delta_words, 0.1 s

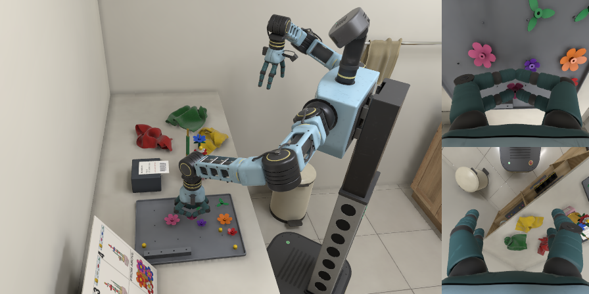R 244 666 1387, 0 100 0, -53 0 -85, 112, tips 19 -66 131, 19 66 131, -19 66 131, -19 -66 131. L -47 957 904, -1 100 0, 99 1 10, 0, tips 19 6 108, 19 -6 108, -19 -9 108, -19 9 108. Base. Camera 1855, 3 59 81, 100 -6 0

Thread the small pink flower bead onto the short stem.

R right 0 tipaway 0 L right 18 up 29 away 55 cw 8 open 1t500498498i500505496m500506496r500494496
